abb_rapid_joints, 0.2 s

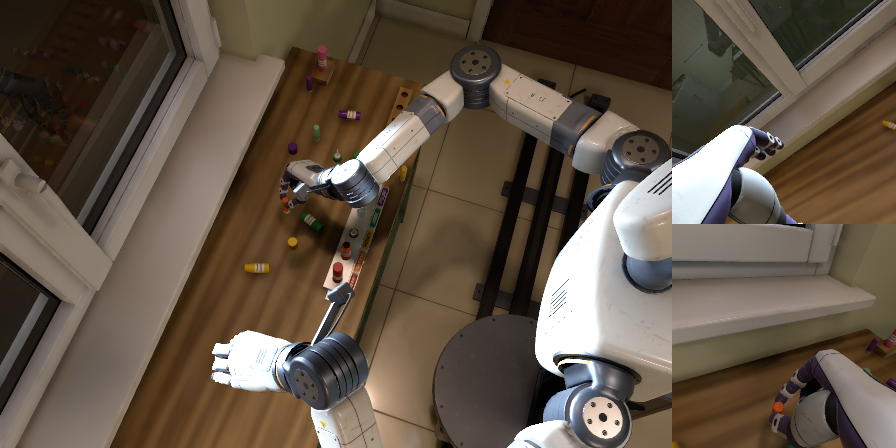R joints 78 28 -91 92 34 -76 127, 676 -84 872, 33 33 -88, 72 -70 1, 1, tips 15 34 124, 17 58 126, 7 44 66, -10 40 58, -21 40 53. L joints 96 59 -56 104 76 -100 39, 539 307 1172, 0 0 -100, -100 0 0, 96, tips 15 12 123, 21 -106 124, 4 -106 125, -13 -107 122, -28 -104 102. Torso joints 641. Base. Camera 380 467 2144, 13 -38 -92, -94 -33 1
T_ROB_R: MoveAbsJ [78.1,27.5,-91.5,91.5,33.5,-76.3,126.7], vmax, fine, tool0;
T_ROB_R: g_MoveTo 1.3;
T_ROB_R: Set_thumb [14.7,34.4,124.3];
T_ROB_R: Set_index [16.5,57.8,126.0];
T_ROB_R: Set_middle [6.6,43.5,66.4];
T_ROB_R: Set_ring [-9.5,40.0,58.4];
T_ROB_R: Set_little [-21.1,39.9,52.8];
T_ROB_L: MoveAbsJ [95.5,58.5,-55.7,103.8,76.1,-100.0,39.2], vmax, fine, tool0;
T_ROB_L: g_MoveTo 96.0;
T_ROB_L: Set_thumb [15.1,12.0,123.1];
T_ROB_L: Set_index [21.1,-105.7,124.2];
T_ROB_L: Set_middle [4.0,-106.2,125.3];
T_ROB_L: Set_ring [-12.5,-106.9,121.5];
T_ROB_L: Set_little [-28.1,-104.4,102.2];
Set_torso [641.2];
Set_base [0.0,0.0,0.0];

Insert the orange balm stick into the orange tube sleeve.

T_ROB_R: MoveAbsJ [80.0,32.8,-92.8,103.5,34.9,-74.5,124.4], vmax, fine, tool0;
T_ROB_R: g_MoveTo 0.0;
T_ROB_R: Set_thumb [16.8,49.2,119.3];
T_ROB_R: Set_index [18.3,42.6,120.5];
T_ROB_R: Set_middle [6.5,43.5,64.4];
T_ROB_R: Set_ring [-9.6,41.0,57.4];
T_ROB_R: Set_little [-21.0,40.6,51.7];
T_ROB_L: MoveAbsJ [95.5,58.6,-55.8,103.8,76.0,-100.0,39.2], vmax, fine, tool0;
Set_base [0.0,0.1,0.0];
